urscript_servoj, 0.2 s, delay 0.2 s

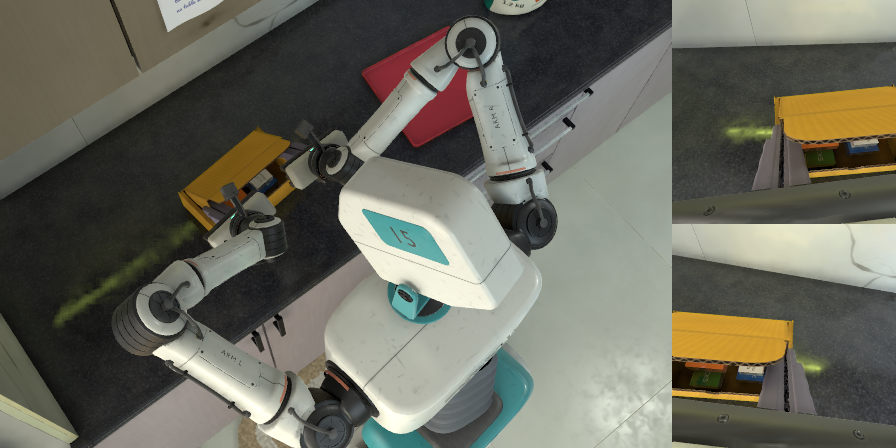R joints 125 24 -128 126 -126 64 117, 518 -105 120, 71 0 -70, -4 -100 -4, 2. L joints 126 19 -129 123 -123 62 119, 518 86 120, 71 0 -70, 3 -100 4, 2. Torso joints 317. Base. Camera -130 371 1619, 28 -27 -92, -70 -71 0
servoj([2.1785, 0.4226, -2.2330, 2.1927, -2.1963, 1.1140, 2.0398]) # right
rq_move(251) # right
servoj([2.2068, 0.3315, -2.2477, 2.1545, -2.1524, 1.0802, 2.0740]) # left
rq_move(251) # left
set_torso([0.317])
set_base([0.000, 0.000, 0.0000])

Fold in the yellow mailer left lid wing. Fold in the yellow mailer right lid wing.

servoj([2.1528, 0.4073, -2.2492, 2.2229, -2.2848, 1.1610, 2.0976]) # right
rq_move(255) # right
servoj([2.1854, 0.3193, -2.2673, 2.1922, -2.2499, 1.1234, 2.1384]) # left
rq_move(255) # left
set_base([0.000, 0.000, 0.0001])
